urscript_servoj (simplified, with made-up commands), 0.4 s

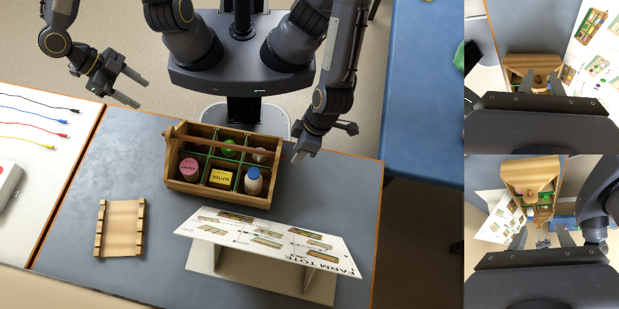R joints 14 0 -20 119 26 71 54, 317 -255 1106, 13 69 -71, -98 18 0, 60. L joints -29 27 -33 117 13 32 67, 423 161 995, 14 -22 -96, 97 -17 18, 34. Torso joints 590. Base. Camera 860 35 1892, -43 -5 -90, -5 100 -3
right: servoj([0.2384, -0.0009, -0.3532, 2.0728, 0.4486, 1.2378, 0.9491])
right: rq_move(117)
left: servoj([-0.5132, 0.4626, -0.5696, 2.0496, 0.2303, 0.5642, 1.1753])
left: rq_move(177)
set_torso([0.590])
set_base([0.000, 0.000, 0.0000])

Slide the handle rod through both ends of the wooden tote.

right: servoj([0.2381, 0.0004, -0.3529, 2.0716, 0.4488, 1.2374, 0.9499])
left: servoj([-0.5472, 0.3225, -0.6574, 1.9503, 0.1191, 0.7869, 1.2038])
left: rq_move(117)
